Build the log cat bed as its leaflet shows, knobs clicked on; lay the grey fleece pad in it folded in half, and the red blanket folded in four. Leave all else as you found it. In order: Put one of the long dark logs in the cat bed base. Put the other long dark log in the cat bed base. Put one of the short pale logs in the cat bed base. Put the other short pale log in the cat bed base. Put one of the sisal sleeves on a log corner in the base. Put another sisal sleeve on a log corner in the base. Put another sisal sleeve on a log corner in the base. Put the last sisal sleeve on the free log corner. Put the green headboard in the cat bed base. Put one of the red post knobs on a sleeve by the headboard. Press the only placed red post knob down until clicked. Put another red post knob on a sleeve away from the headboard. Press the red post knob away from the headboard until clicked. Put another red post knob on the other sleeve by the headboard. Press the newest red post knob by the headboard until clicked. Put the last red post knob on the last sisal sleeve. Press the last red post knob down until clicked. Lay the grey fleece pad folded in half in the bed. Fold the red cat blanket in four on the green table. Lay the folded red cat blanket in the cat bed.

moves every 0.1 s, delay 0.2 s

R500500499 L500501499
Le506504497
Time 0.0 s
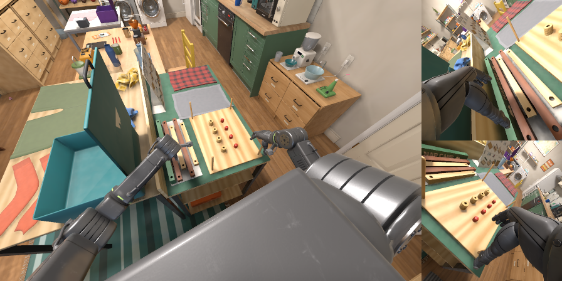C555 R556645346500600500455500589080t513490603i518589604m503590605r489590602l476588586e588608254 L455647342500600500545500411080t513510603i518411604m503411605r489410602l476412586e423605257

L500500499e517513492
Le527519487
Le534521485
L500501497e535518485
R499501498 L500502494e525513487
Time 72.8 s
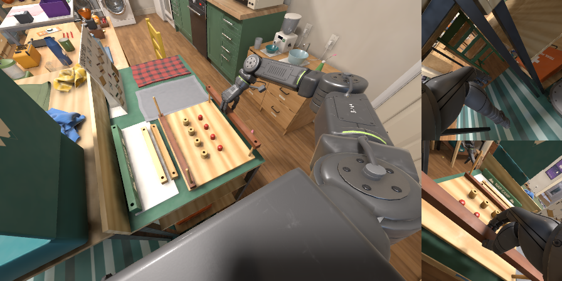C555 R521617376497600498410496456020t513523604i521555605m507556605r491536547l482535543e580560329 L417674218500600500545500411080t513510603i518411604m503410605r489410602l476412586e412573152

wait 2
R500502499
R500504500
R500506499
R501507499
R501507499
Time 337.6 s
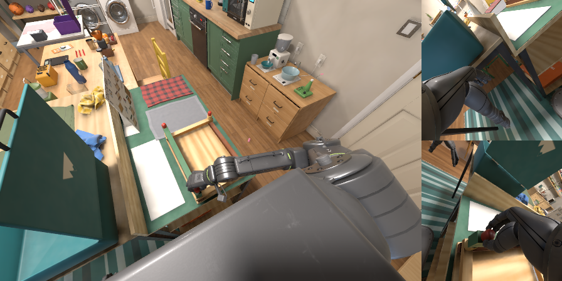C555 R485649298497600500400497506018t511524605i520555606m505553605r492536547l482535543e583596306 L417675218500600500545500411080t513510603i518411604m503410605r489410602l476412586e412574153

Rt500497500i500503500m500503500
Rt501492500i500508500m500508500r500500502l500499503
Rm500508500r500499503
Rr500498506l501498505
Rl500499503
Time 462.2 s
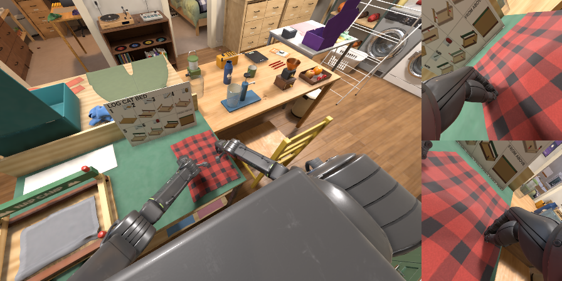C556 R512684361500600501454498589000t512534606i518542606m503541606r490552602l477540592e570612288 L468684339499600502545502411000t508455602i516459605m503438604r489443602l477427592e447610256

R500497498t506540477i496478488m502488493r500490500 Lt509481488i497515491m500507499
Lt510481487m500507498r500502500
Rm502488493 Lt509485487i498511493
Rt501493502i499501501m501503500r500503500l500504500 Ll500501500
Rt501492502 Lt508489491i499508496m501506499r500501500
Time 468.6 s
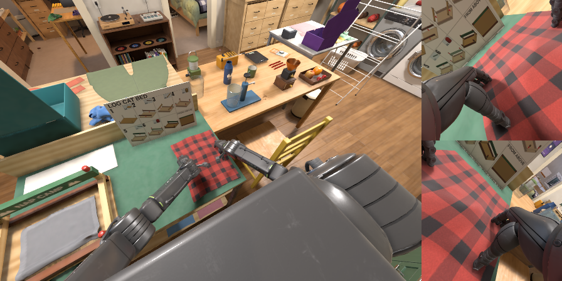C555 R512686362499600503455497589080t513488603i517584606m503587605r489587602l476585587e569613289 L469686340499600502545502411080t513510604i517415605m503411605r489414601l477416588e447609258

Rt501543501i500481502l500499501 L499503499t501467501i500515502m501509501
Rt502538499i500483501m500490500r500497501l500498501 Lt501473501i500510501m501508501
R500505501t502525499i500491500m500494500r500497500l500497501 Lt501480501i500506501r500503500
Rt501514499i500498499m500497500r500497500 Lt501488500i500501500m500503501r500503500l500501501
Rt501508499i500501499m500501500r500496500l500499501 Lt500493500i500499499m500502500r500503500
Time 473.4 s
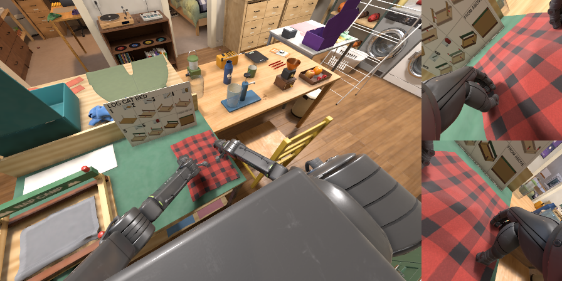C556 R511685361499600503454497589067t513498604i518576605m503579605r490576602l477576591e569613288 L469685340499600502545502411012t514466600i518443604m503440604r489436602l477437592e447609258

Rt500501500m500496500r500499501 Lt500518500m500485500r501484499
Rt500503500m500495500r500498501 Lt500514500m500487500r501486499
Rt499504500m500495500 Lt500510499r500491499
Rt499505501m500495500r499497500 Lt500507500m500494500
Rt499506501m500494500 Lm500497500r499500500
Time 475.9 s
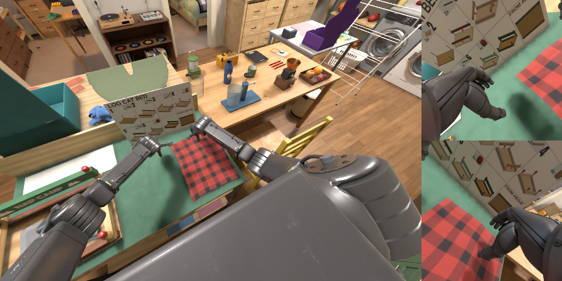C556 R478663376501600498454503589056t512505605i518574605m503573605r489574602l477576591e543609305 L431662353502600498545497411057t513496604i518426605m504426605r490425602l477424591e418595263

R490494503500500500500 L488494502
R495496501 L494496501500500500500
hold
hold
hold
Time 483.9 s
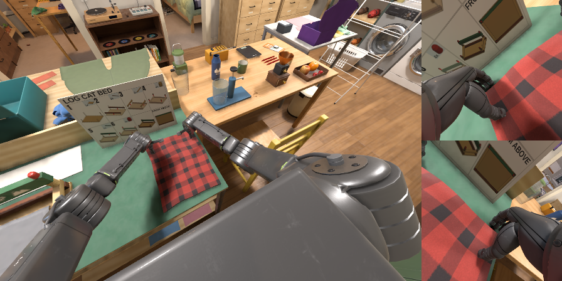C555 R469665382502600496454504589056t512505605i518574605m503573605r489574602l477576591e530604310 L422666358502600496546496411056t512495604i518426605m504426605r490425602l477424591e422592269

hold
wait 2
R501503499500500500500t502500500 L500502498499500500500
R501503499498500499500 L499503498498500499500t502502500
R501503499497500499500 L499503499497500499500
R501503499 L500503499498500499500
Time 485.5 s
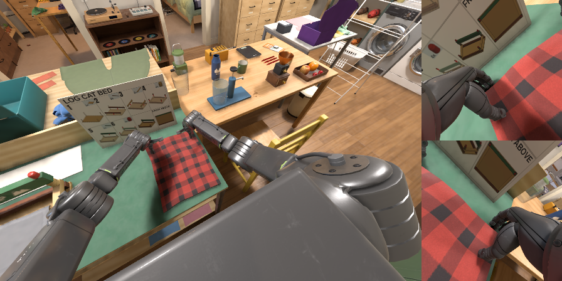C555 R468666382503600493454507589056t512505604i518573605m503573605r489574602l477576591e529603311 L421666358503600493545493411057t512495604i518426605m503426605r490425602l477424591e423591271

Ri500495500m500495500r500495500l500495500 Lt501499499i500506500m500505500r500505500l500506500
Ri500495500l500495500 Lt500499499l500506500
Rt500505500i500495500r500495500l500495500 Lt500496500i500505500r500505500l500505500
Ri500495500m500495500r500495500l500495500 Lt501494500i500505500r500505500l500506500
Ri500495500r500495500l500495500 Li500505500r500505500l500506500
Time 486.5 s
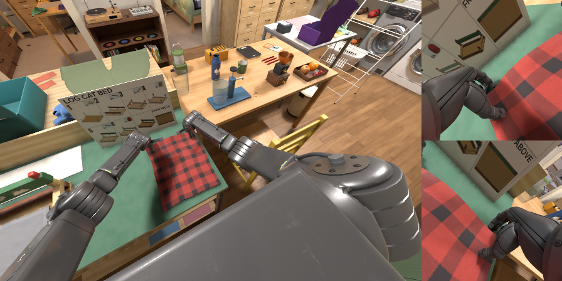C555 R468666382503600493454508589047t512505604i518563605m503567605r489562602l477562592e529603311 L421666358503600494545493411050t512495604i518437605m503426605r490437602l477440592e423591271

Ri500494500m500495500r501494499l500495500 Li500505500r500506500l500505500
Ri500494499m500495500r501493499l500495500 Li500506500r500506500l500505500
Ri500493499m500495500r500494500l500495500 Li500506499r500506499l500505500
Ri500493499m500495500r500495500l500495500 Li500507499m500499500r500507499l500505500
Ri500494500m500495500r500495500l500495500 Lr500506499l500505500
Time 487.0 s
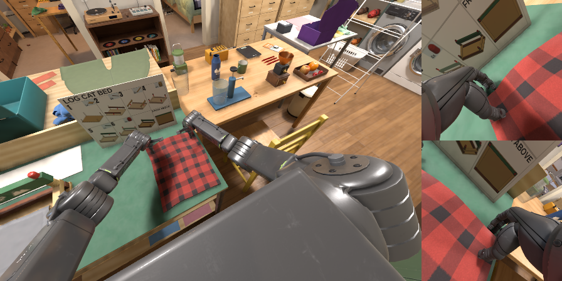C555 R468666382503600493454507589043t512504604i518559606m503559605r490554602l477554592e528603311 L421666358503600494545493411049t512496604i518442606m503427605r489443603l477447592e423591271

Ri500495500m500495500r500494500l500495500 L500503497i500504500r500506500l500505500
Ri500494500m500495500r500494500l500495500 Lt501481499i499508498m500504500r500495500l500488500
Ri500493499m500495500r500494499l501495500 Lt503465494i499516494m501509499
Ri500492499m500495500r500493499l501495500 Lt504454486i499523490m501513498r500497499l501489500
R502504498i500492499m500495500r500494499l500495500 L500503497t504460485i499524491m500514498r501507498l501500500
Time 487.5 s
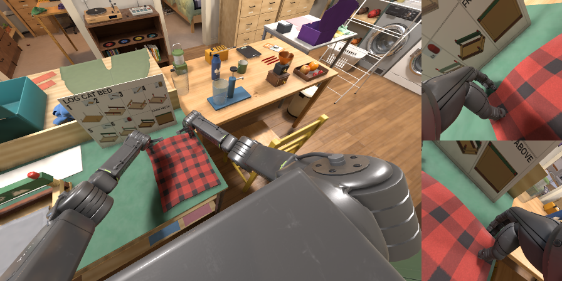C555 R468666382503600493454508589036t512504604i518554606m503552605r489547603l476547592e528603311 L421666358503600493545493411042t512491604i518444606m503428605r489444603l476447592e423591270

Ri500494500m500495500r500494500l500495500 Lt503469486i499517494m500511498r501506498l500507500
Ri500494500m500495500l500497500 Lt503471486i499517494m500508499r500505499l500508500
Ri500493499m500494500 L499503500t503469484i498519492m500507499r500503499l500508500
R502505499i500492498m500494500 L499504499t504467483i498521491m500506499l500506500
Rt501506500i500495498 Li498523490m500505499r500502500l500505500
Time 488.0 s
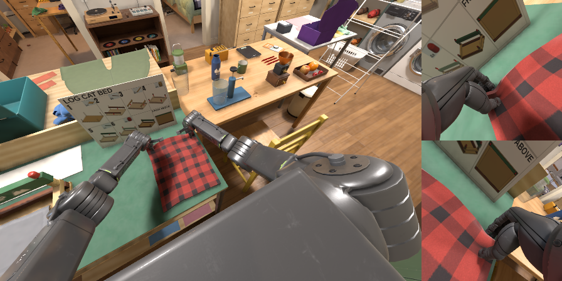C555 R468666382503600493454508589027t512505604i518546606m503544606r489540603l477540592e528603312 L422666358504600493545492411010t514474603i517456604m504447602r490448601l476448592e423591271

R501504499t502524497i499490496m501496497 L498503499t504466482i498524489m500504500l500504500
Rt504540490i497483492m501492495 Lt504465481i497526487m500504500r500501500l501504500
R501504500t506550482i497481488m501490493 Lt504464481r500502500l501504500
R501504501501500500500t506548481m501491495 Lt504464480i496527485m500504499
Rt506548481m500491496 Lt504463480m500505499l500503500
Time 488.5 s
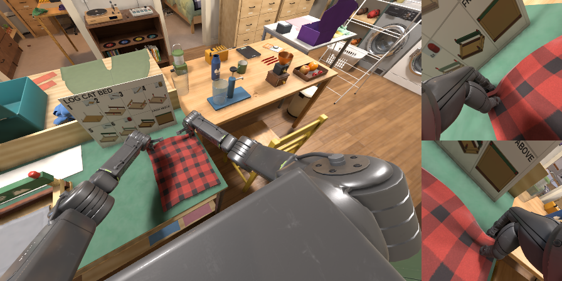C555 R468666382504600492455508589012t512511604i517534602m504536603r489539603l477540592e528603312 L421666359504600493545492411006t514473603i518456606m503453602r490451601l477455592e423591272

Ri497483489 Lt504463479r500502500l500503500
Rt506546480m501491495
Rt506547480 L499503500t504462479m501505498r500502500
Lr500502500
Rt506547479
L499504500r500502499
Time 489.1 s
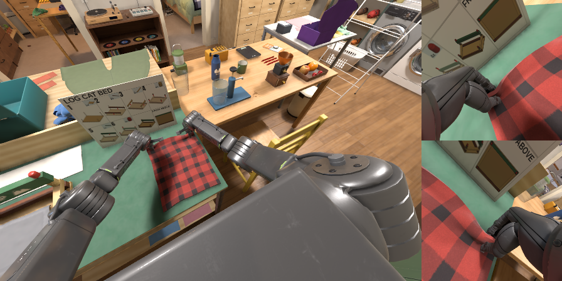C555 R468666382504600492455508589009t512514604i518537603m504536604r489539603l477540592e528603312 L421666359504600493545492411005t514472603i519456606m504454603r490454601l477459592e423591272

Rt506547479 Lr500502499
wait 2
R500501502 L499501499
R501499502502500501500 L499499499
R501496501 L499496498501500501500
R502493499t506547479 L500492498
R502490498502501501500 L500490497502500501500
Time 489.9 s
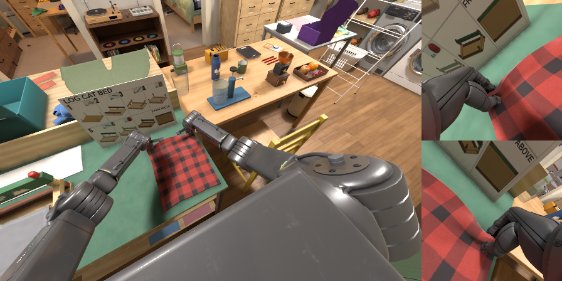C555 R468666381504600493454508589009t512515604i518537604m504536604r489539603l477540592e528603311 L422665358504600493545492411005t515472604i519455606m504453603r490457600l477460592e423591271

R502488497 L500489496
R503488496502500501500 L501489495m500506497
R503488496502500501500 L502488494502500501500
R504487495503500501500i496480488 L503487493
R504486492503500501500 L504485491503500502500
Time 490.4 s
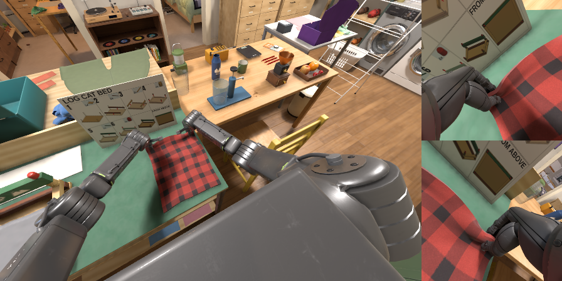C556 R469662380502600496455505589008t512517604i518538604m504537605r489539603l477540592e532605309 L422662356503600495546494411005t515471604i519455606m504453603r490457600l477460592e419592267

R506483489503500502500 L505482489504500502500
R507480487504500502500 L506480486504500502500
R508478485504500502500 L506479485504500502500
R508478484504500502500 L507479484504500502500m500507497
R508479484504500503500 L508479483505500502500
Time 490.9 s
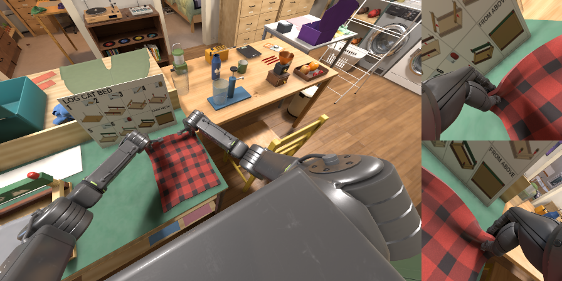C556 R471655376500600501455499589008t512517604i518538604m504538605r489539603l477540592e538608306 L424655353500600500546500411005t515471603i519455607m504452603r490457600l477460592e413593261

R509480483505500503500 L508480482505500503500
R510481480505500503500 L509482480505501503500e486501484
R511482477506500503500 L511483477505500503500e487501484
R512484475506500503500 L512484475506500503500
R513485473506500503500 L513485473506500503500
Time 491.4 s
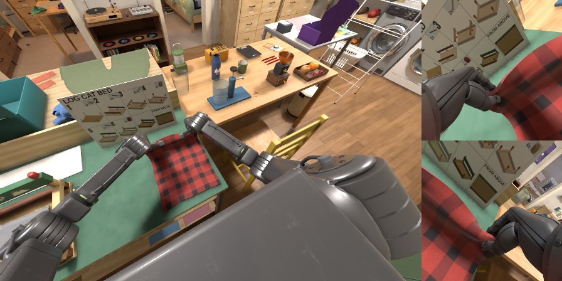C556 R474647369496600508455491589008t512518604i518539605m504538605r489539603l477540592e547611301 L427646346496600507545508411004t515470603i519454607m504452604r490457600l477460592e406595254

R514486472506500503500i496478487 L513487472506500503500
R514488472506500503500 L514488472506500503500
R514490471506500503500 L514490471506500503500
R514491471506500503500 L514491471506500504500
R514493471506500503500e524502478 L514494471506500504500e496505483
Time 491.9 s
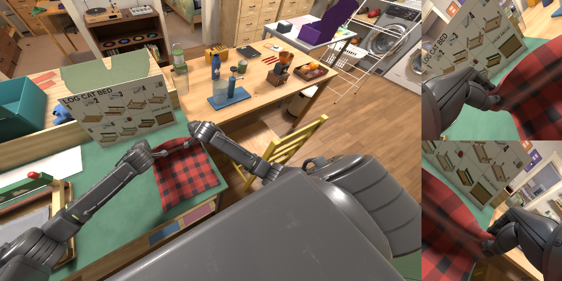C555 R479641359492598517456481588008t512519604i518540605m504539606r489539603l477540592e556615293 L432640335492598517545518413004t515469603i519453607m504451604r490457600l477460592e402597246

R514496472506500503500 L514497472506500503500
R514499472505500503500 L513500473505500503500
R514502472505500503500 L513502473504500502500
R513503472505500503500 L513503473504500502500e505512479
R513504472505500502500 L513504472505500502500e511518473
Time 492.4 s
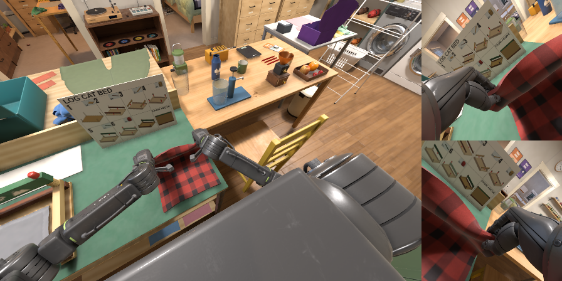C555 R485639347487596525457472586008t512519604i518541605m504539606r489539603l477540592e566616282 L437638323487596525544528415004t515469603i519453607m504451604r490457600l477460592e400599238

R513504472505500502500 L513504472505500503500e514520469
R513505473505500502500 L513505473505500503500e515519469
R513507475504500502500 L512506475504500503500e515516471
R511508478504500502500 L511508478504500502500e516515472
R510509480504500502500 L510509480504500502500e517514472
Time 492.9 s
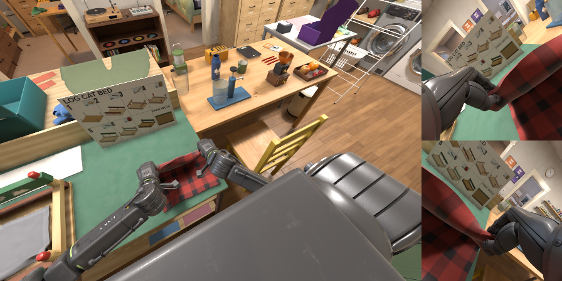C555 R490640336484593532458464583008t512520604i518541605m503540606r489539603l477540592e574616270 L443640312484594531543535417004t515468603i519453607m504450605r490457600l477460592e404606227

R509509482504499502500 L509509482504500502500e518513472
R509509482504499502500 L508510482504500502500e518511472
R508510483504500502500 L508510483504500502500e518510473
R508511483504500502500 L508511483504500502500e519509473
R508512484503500502500 L508512483503500502500e519508474
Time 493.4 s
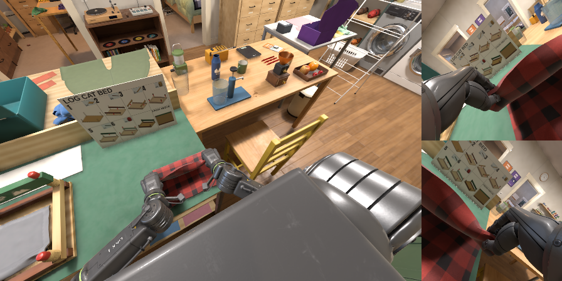C555 R493644328482591537458459581008t512520604i518541605m503540606r489539603l477540592e579613259 L446644305482591536542540419004t515468603i519452607m504450605r490457600l477460592e410612215

R508511485503500502500 L507512484503500502500e518506476
R507511486503500502500 L507511486503500502500e515504479
R506509488503500502500 L505508488503500502500e513502483
R504507490 L504506491e510502487
L502504494e507501491
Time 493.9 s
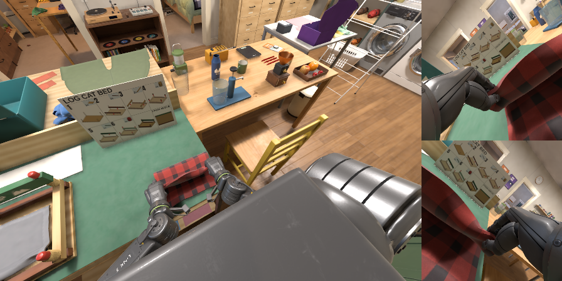C555 R496649322479589541460454579008t512521604i518542605m503540606r489539603l477540592e580611250 L449649299480589540540545420004t515468603i519452607m504450605r490457600l477460592e418615205

R501501497501500500500 Lm500510495
hold
hold
R500500500
hold
hold
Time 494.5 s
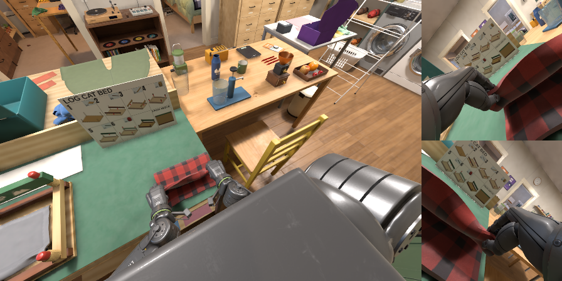C555 R497651320479588542460453578008t512521604i518542605m503541607r489539603l477540592e580610246 L450650297479589541540546421004t515468603i519452607m503450605r490457600l477460592e420615201

hold
R500499501 L500500501
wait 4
R501501498501500501500 L501501498501500501500
R502502497502500501500 L502502497502500501500
R502504494503500502500 L503505495503500502500
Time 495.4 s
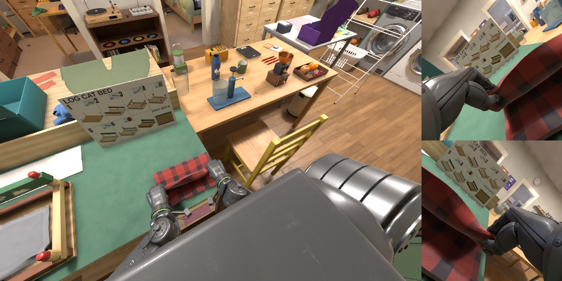C555 R497651320479588542460453578008t512521604i518542605m503541607r489539603l477540592e580611246 L450650297479589541540546421004t515468603i519452607m503450605r490457600l477460592e420616201

R503506492504500502500 L503507493504500502500
R503508491504500502500 L504509492505500503500
R504508491504500502500 L505509491505500503500
R503508492504500502500 L505509492505500502500
R503507494504500502500 L504508494504500502500
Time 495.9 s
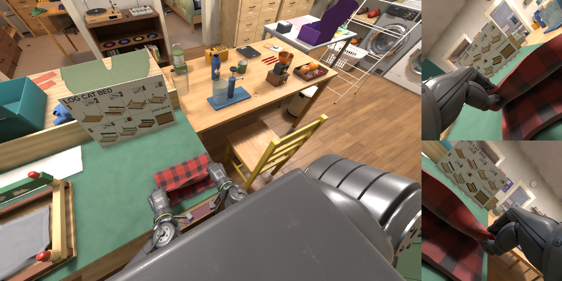C555 R498653318477586546461448576008t512521604i518542606m503541607r489539603l477540592e578610240 L451653295477586546539551423004t515468603i519452607m503450605r490457600l477460592e422616200

R502507495504500502500 L503508495503500502500
R502507496503500502500 L502507496503500502500
R502508496503500502500e495499493 L502508496503500501500
R502508496e500500499 L502508497503500501500
R502507497502500501500m502485491 L502508497
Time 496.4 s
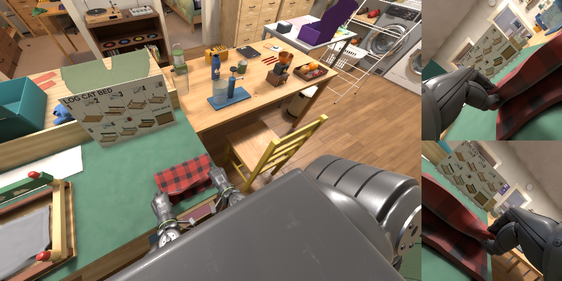C555 R499656316474583550463444574008t512521604i518542606m503541607r489540603l477540592e574609233 L452656293474582550537557426004t515467602i519452607m503450605r490457600l477460592e423616198

R501506498502500501500 L502507498502500501500
hold
R500501499
hold
hold
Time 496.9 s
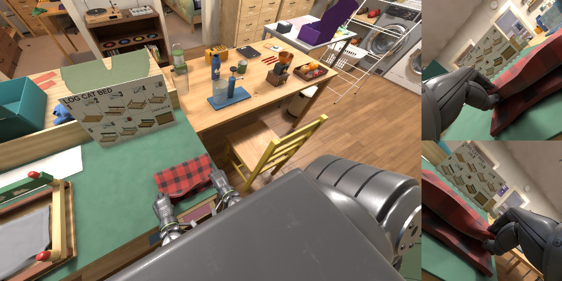C555 R499659315473581552464441572007t512521604i518542606m502541607r489540603l477540592e574609233 L453659292473581553537559428004t515467602i519452607m503450605r490457600l477460592e424616197

hold
Rt506540481m502486492 Lt503468481m501509495
Rt504531488i498485493m501495495r500505500l498505501 Lt501478489i497521491m501504497r500495501l498495501
Rt501509498i499506499m500511499r499517501l498518502 Lt499501500i498500498m501493500r500489502l497484501
Rt501493501i500519501m500519500r499525500l499524500 Lt498518502i499486499m500486500r500479502l498476500
Rt501489501i500521499m501521499r501517499l501519499 Lt498522502i500482498m500486500l501481499
Rt501487501i500519498m502518498l502509499 Lt499522502i500484498r500489500
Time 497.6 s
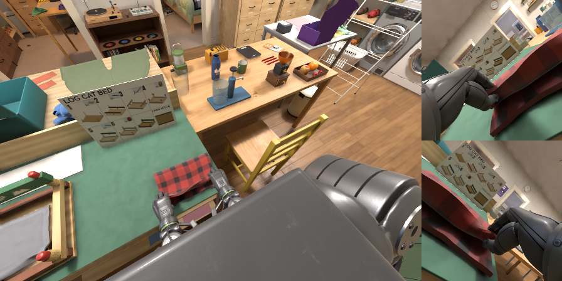C555 R499659315473581553464441572012t512524603i517548606m502549606r488550604l474551594e574609233 L453659292473581553537559428007t514467602i518449607m503446605r490449602l474450593e424616198

Rt500494500i500508499m501508499r501504499l502506499 Lt500509500i500493499l502494499
Rt500499500i500501500m500501500 Lt500501500i500499500
Li500502500
Lm500501500
Li500501500
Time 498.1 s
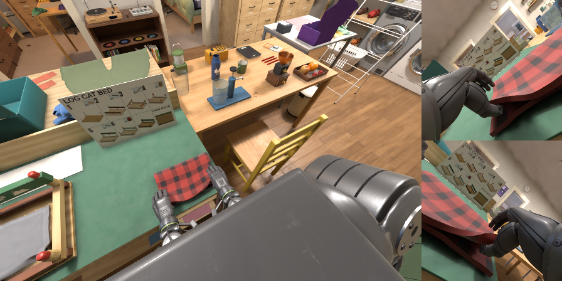C555 R499659315473581553464441572041t513512605i518566605m503566606r489565602l477567592e574609233 L453659292473581553537559428041t512488604i518434605m503434605r490434602l476432592e424616198

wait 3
L500500499
R502500497 L501500497
R503500494 L503499494
R505499490 L505499490
R507499488 L507499487
R508499486 L508499485e508498486
R508499485 L508499485e511498484
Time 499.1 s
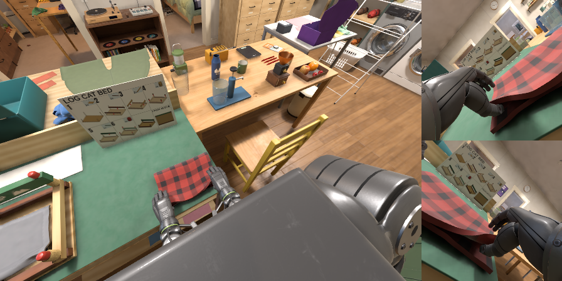C555 R500659313473581553464441572040t513513605i518566605m503566606r489566602l477568592e576608232 L454659290473581553537559428040t512487604i518435605m503435605r490434602l476432592e424616196

R508499484 L508499485
R508499484 L508499485
R508499485 L508499485
R508498485 L508498485e508497486
R508496486 L508496485e510496484
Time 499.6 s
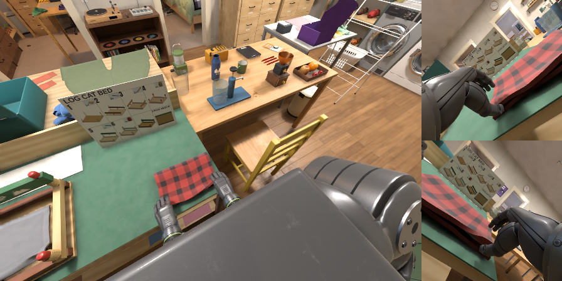C555 R503658307473581553464441572040t513513605i518566605m503566606r489566602l477568592e580604231 L457658284473581553537559428040t512487604i518435605m503435605r490434602l476432592e427615191

R507493487499500499500 L507493486499500500500e510496484
R506488490497500498500 L505487490497500499500
R504483493495500497500 L504482493495500498500
R502479496494500497500e492486472 L502480496494500497500
R500478498494500497500 L501480497494500497500
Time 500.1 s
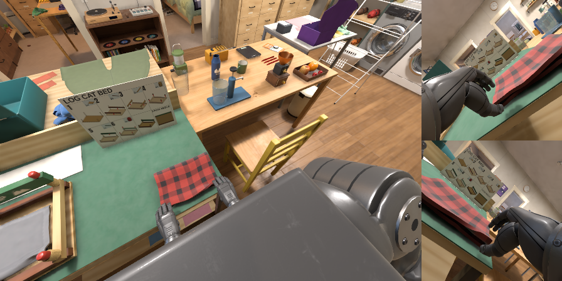C555 R506656301474582552463442573040t513513605i518566605m503566606r489566602l477568592e584600227 L460656278473581552537558427040t512487604i518435605m503435605r490434602l476432592e430613185

R500482499 L500483499
R500487500497500499500 L500487499497500498500
hold
R500497501
R500499500 L500499501
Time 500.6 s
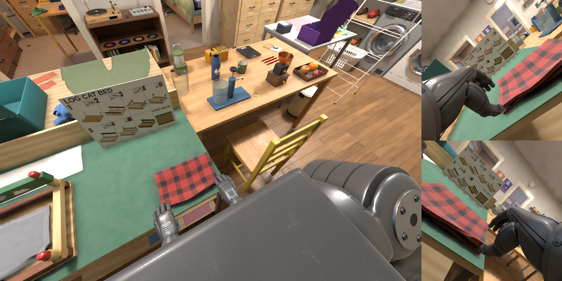C555 R507648300477586545461449577040t513513605i518566605m503566606r489566602l477568592e582595220 L461649277477586546539551423040t512487604i518435605m503435605r490434602l476432592e430612182

hold
hold
L500500500
R499500501500499499500t500495500i500505500m500505500r500506500l500505500 L500500501t500505500i500494500m500494500r500494500l501494500
R499500501499498499500t500492500i500509500m500509500r500509500l500506500 L499500502499501500500t500508500i500491500m500491500r500491500l501492500
R498499501499496498500 L497499504499503500500
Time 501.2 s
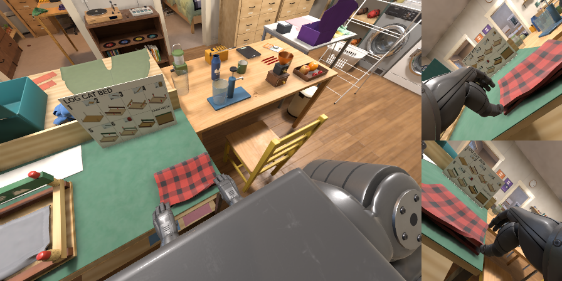C555 R507648300477586545461450577040t513513605i518566605m503566606r489566602l477568592e583595220 L461648276477586545539551423040t512487604i518435605m503435605r490434602l476432592e430612182

R497498502498494498500i500504500 L495499507498506500500
R495497502498491497500l501501500 L494498509497509500500t500502500l500499500
R493497503497488496500l500501500 L492498512497512500500
R491497503496485495500l500502499 L490497514496514500500
R490496504495483494500 L488496517495516500500
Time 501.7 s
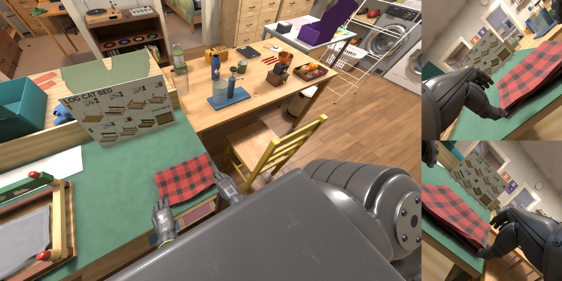C555 R506647300476588541453453575057t513505605i518574606m503575606r489574602l477574592e587596226 L459647279480588544533548419056t512495604i518426605m503426605r490426602l477424591e427612183

R490495504494482493500 L487496519495517499500
R490495504494481493500 L487496519495518499500
R490496504494481493500 L486496519495518499500
R490496503494481493500 L486495519495518500500
R490496503494481493500 L486495519494519500500
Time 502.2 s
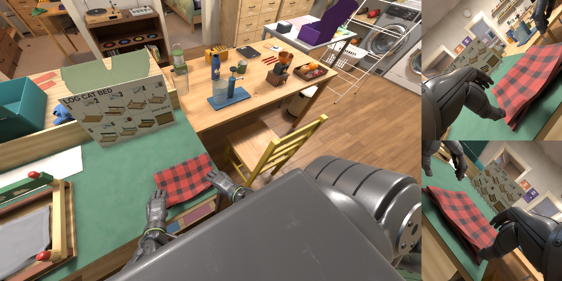C555 R502645301476593528432463563057t513505605i518574606m503575606r489574602l478573592e598597251 L455646286491591542512542410057t512496604i518426605m503426605r490426602l477424591e414609188

R490496502494481493500 L487495519494519499500
R490496502494481494500 L487496519494519499500
R490497502494482494500 L487496519495518499500
R487497501494482494500 L487496519495518499500
R484497500495482493500 L488497519495518499500
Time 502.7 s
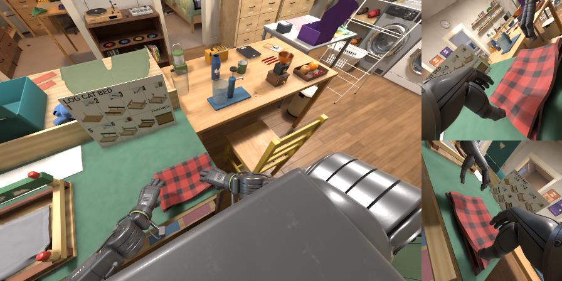C555 R498644301480597514414476544057t513505605i518574606m503575606r489574602l478573592e601594277 L450645294502594535487535407057t512496604i518426605m503426605r490426602l477424591e399601199

R478498498497481492500 L489499518495518500500
R472500496498481492500 L491500516495519500500
R468502493499481492500 L492501514496519501500
R466503490500481492500 L493502512497519501500
R466504489500481492500 L495503511497519501500
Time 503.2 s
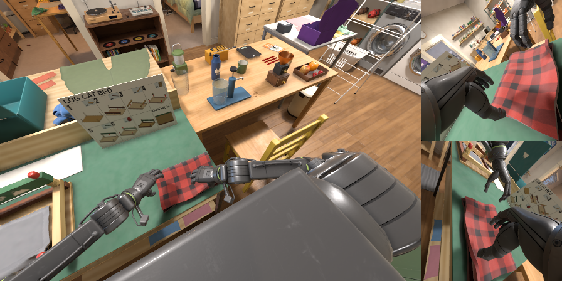C555 R489644301489599504403488520057t513505605i518574606m503575606r489574602l478573592e593594294 L446644302510596526462528412057t512496604i518426605m503426605r490426602l477424591e387591212

R466504489501481492500 L496503511498519501500
R465504489500481492500 L497503511498519501500
R465504489500481492500 L498504511498519501500
R466505489500482492500 L499505511498519501500
R467505490501482492500 L497506512498518502500e514424588
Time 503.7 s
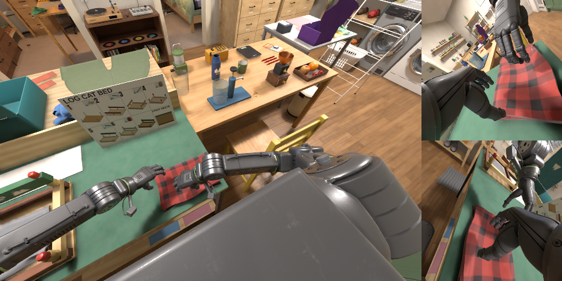C555 R475646297500600503400501492057t513505605i518574606m503575606r489574602l478573592e574602304 L444646306515597519438524426057t512496604i518426605m503426605r490426602l477424591e381578228

R469504490501483492500 L492505512498517504500e527428586
R473504491501484493500 L490504512498517504500e531449567
R478504491500487494500 L493504508497518503500e526475543
R483505492500489496500 L497505505497517502500e519492526
R486506493500493497500 L499506503497514502500e514499517
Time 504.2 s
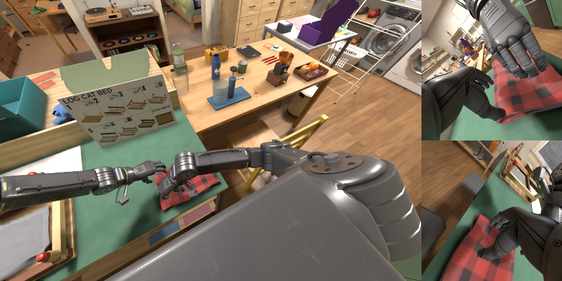C556 R462649293511599505406512467057t513505605i518574606m503575606r489574602l478573592e553605310 L443648312517598513420521444057t512496604i518426605m503426605r490426602l477424591e387552258

R488508494 L500505502498511502500e511503513
R489510495 L500507502499507502500e508507509
R490512495 L500510503499504501500e505510504
R491513495 L501512503
R492513494 L501514501
